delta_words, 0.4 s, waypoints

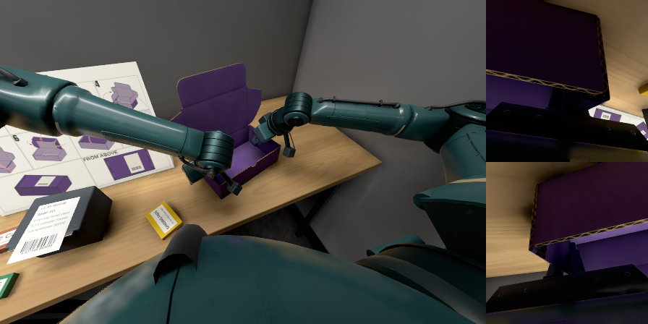R 51 364 440, -36 81 46, -78 1 -62, 12. L -120 376 307, -34 82 45, -79 1 -61, 16. Base. Head -16 48. Camera 399, 0 74 68, 100 0 0

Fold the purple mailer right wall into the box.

R down 10 away 1 cw 1 tipright 1 close 5 L right 1 down 9 near 1 tipaway 1 tipleft 1 close 1 B500500500
